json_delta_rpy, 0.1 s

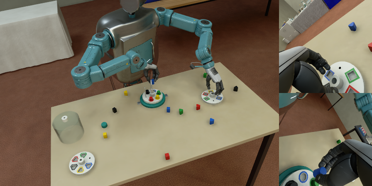R 360 -104 119, 14 -1 -99, 6 100 0, 14, tips 15 31 124, 23 60 125, 7 60 125. L 635 116 61, 0 0 -100, -100 7 0, 42, tips 15 -18 124, 24 -75 125, 6 -76 125. Base. Camera 1203 -813 941, -63 45 -64, 65 76 -10

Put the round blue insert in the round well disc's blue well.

{"right": {"position": {"x": -0.5, "y": -0.5, "z": -11.7}, "grip": 0.00, "middle": {"middle_x": 0.1, "middle_y": 1.6, "middle_z": 1.1}}}
